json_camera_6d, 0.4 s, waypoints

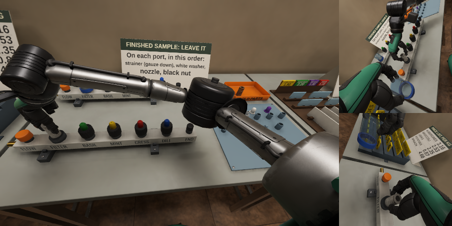R -342 41 375, -5 72 69, -89 -34 29, 21, tips 14 28 124, 24 64 125, 6 65 125, -10 43 56, -22 42 51. L -488 41 228, -3 72 70, -62 53 -57, 41, tips 15 -19 124, 24 -75 125, 7 -74 125, -10 -43 56, -22 -42 51. Base. Head -19 36. Camera 407, 5 -72 -69
{"right": {"position": [-0.342, 0.041, 0.375], "rotation": [-0.443, 0.604, -0.663, -0.895, -0.342, 0.286], "gripper": 0.021, "thumb": [0.014, 0.028, 0.124], "index": [0.024, 0.064, 0.125], "middle": [0.006, 0.065, 0.125], "ring": [-0.010, 0.043, 0.056], "little": [-0.022, 0.042, 0.051]}, "left": {"position": [-0.488, 0.041, 0.228], "rotation": [0.780, 0.454, -0.430, -0.624, 0.532, -0.572], "gripper": 0.041, "thumb": [0.015, -0.019, 0.124], "index": [0.024, -0.075, 0.125], "middle": [0.007, -0.074, 0.125], "ring": [-0.010, -0.043, 0.056], "little": [-0.022, -0.042, 0.051]}, "base": [0.000, 0.000, 0.000], "head": [-0.330, 0.620]}

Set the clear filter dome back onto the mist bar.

{"right": {"position": [-0.341, 0.031, 0.364], "rotation": [-0.442, 0.604, -0.663, -0.895, -0.341, 0.287], "gripper": 0.042, "thumb": [0.015, 0.018, 0.124], "index": [0.024, 0.076, 0.125], "middle": [0.006, 0.078, 0.125], "ring": [-0.010, 0.041, 0.060], "little": [-0.022, 0.041, 0.054]}, "left": {"position": [-0.487, 0.041, 0.228], "rotation": [0.780, 0.454, -0.430, -0.625, 0.531, -0.572], "gripper": 0.025, "thumb": [0.018, -0.045, 0.117], "index": [0.022, -0.059, 0.122], "middle": [0.006, -0.061, 0.121], "ring": [-0.010, -0.044, 0.056], "little": [-0.021, -0.041, 0.051]}, "base": [0.000, 0.000, 0.000], "head": [-0.330, 0.620]}
